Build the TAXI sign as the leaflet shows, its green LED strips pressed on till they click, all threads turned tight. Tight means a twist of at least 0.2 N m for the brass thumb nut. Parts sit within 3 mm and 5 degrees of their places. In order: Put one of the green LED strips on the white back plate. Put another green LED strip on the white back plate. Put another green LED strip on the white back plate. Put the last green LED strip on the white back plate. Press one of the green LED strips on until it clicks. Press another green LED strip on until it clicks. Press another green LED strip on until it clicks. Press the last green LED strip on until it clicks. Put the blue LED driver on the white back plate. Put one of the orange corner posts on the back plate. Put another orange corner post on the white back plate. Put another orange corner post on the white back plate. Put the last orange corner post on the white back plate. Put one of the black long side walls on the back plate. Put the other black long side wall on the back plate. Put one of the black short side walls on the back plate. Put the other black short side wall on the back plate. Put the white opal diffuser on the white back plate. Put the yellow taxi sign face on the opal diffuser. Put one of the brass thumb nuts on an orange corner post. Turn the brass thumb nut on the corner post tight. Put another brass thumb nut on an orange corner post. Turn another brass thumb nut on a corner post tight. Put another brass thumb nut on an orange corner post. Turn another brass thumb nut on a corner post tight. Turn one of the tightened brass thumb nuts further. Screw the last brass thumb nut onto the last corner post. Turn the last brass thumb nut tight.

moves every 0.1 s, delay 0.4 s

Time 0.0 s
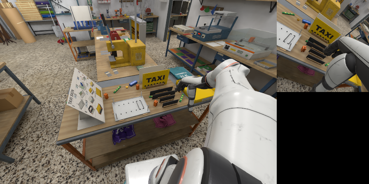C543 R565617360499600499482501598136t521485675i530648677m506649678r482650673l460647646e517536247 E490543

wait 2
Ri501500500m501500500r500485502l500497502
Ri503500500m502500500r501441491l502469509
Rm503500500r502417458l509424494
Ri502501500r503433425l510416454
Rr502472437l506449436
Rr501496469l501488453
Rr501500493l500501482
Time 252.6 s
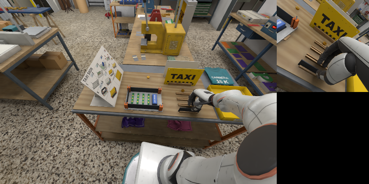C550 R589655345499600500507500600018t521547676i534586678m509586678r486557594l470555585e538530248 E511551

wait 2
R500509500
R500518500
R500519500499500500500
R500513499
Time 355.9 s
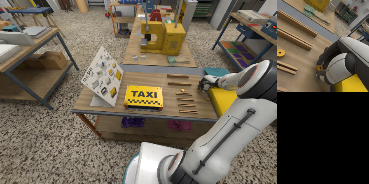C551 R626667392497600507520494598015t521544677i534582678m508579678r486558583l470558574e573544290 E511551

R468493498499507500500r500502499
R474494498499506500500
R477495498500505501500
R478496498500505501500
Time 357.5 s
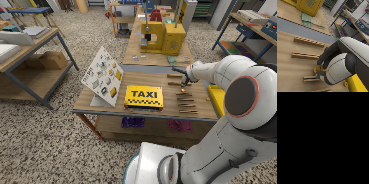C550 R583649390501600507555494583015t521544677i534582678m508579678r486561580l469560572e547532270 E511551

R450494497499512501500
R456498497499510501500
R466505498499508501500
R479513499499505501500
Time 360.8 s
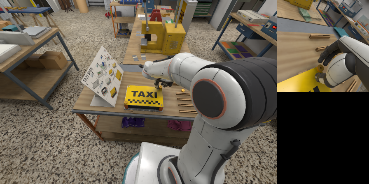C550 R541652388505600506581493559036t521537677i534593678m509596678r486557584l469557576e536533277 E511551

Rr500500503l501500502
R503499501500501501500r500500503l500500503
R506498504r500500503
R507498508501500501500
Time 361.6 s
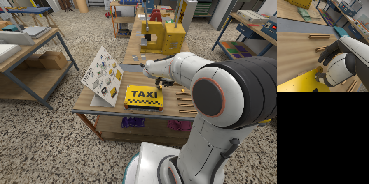C550 R543652389504600506581494558037t521536677i534594678m509595678r486557594l469556584e537534278 E511551

R514499506t500514498
R515499501t497514497
R514500495t495509498
R512500489500499500500t492507498
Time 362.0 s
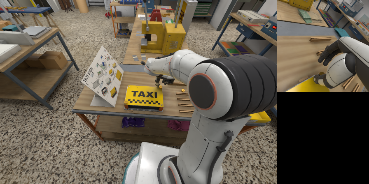C550 R544652395503600506581494558043t523530678i534594678m509595678r486557594l470555585e537535281 E511551

R508499486t492501500
R502499486t495496501
R497499487t497495501
R492499489t499493501
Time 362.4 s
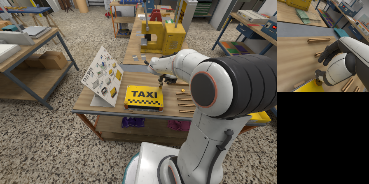C551 R549652395503600506581494558026t524547675i534594678m509595678r486557594l470555585e538535281 E511551

R489500493t501491502
R487500498t503489502
R486500503t506489503
R488500509t509490502
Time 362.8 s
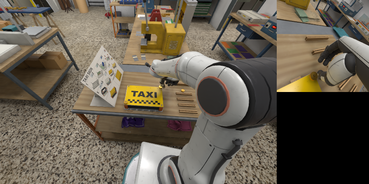C550 R550652390503600507581494558025t517548675i534594678m509595678r486557594l470555585e539533277 E511551

R492500513t512496501
R498500514t511502500
R504499513t507507500
R509499510t502508499
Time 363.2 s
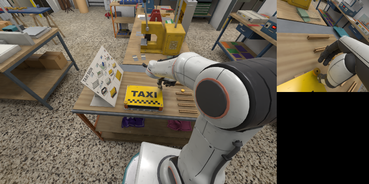C550 R545652389503600506581494558039t514535677i534594678m509595678r486557594l470555585e538533277 E511551

R512499505t499509499
R514499500t497508499
R514499495t494507499
R512500490t492504499
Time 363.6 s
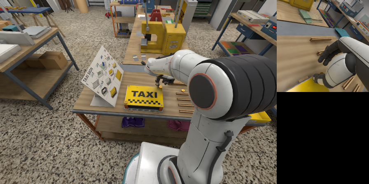C550 R545652395503600506581494558041t527532678i534594678m509595678r486557594l470555585e537535281 E511551

R509500486t489501499
R503499485t489496500
R497500485t491493501
R492500488t494490502
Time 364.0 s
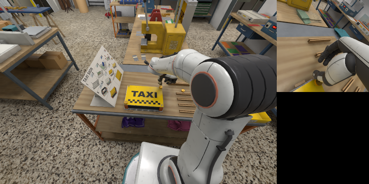C551 R549652395503600506581494558030t531543676i534594678m509595678r486557594l470555585e538535281 E511551

R488499492t497488503
R486500497t501488503
R486500503t504489502
R490500509t507494501
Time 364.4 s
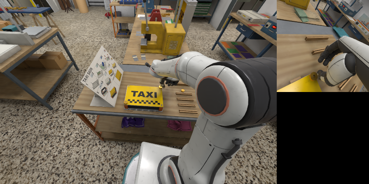C550 R550652390503600507581494558026t517547674i534594678m509595678r486557594l470555585e538533277 E511551

R493500512t509499501
R499499513t508504500
R504499512t507507499
R509499509t504510499
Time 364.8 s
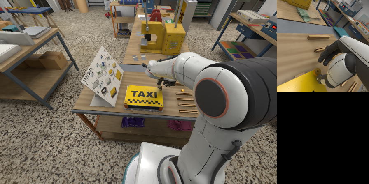C550 R545652390503600506581494558041t514532677i534594678m509595678r486557594l470555585e538533277 E511551

R513499506t501512498
R514499501t498513498
R514499495t495511498
R512499490t492507499
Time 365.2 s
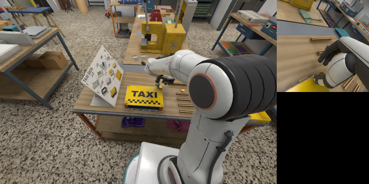C550 R544652395503600506581494558044t525529678i534594678m509595678r486557594l470555585e537535281 E511551

R509499486t488503499
R503498485t490498500
R497500486t493494501
R492500489t495491502
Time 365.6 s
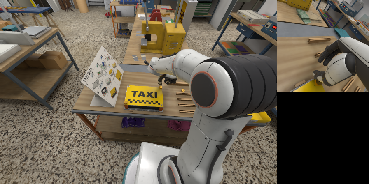C551 R549652395503600506581494558029t530544676i534594678m509595678r486557594l470555585e538535281 E511551

R489500492t498489502
R487500497t501487502
R486500503t504487502
R489500506t507490502
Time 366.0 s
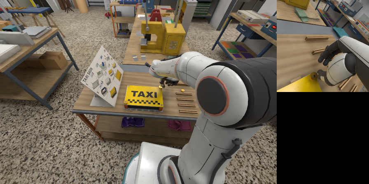C550 R550652390503600507581494558025t518549674i534594678m509595678r486557594l470555585e538533277 E511551

Rt510496502
Rt509502501
Rt506505500
Rt504507500
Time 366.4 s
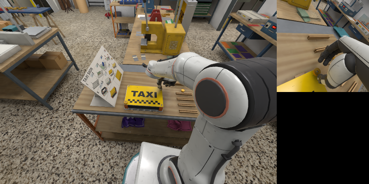C550 R545652390503600506581494558039t513534676i534594678m509595678r486557594l470555585e538533277 E511551

R500499503t503508499
R499499508t502509499
R501499512t502510498
R506499512t501512498
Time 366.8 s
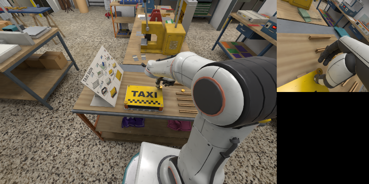C550 R544652390503600506581494558042t522531678i534594678m509595678r486557594l470555585e537534278 E511551

R510499509t499512498
R513499505t497512498
R515499500t494509498
R514499495t493505498
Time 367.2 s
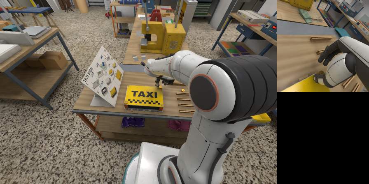C550 R544652394503600506581494558040t525533678i534594678m509595678r486557594l470555585e537534280 E511551

R511500490t492501499
R508499487t494498500
R502499486t497496501
R497499487t499494501
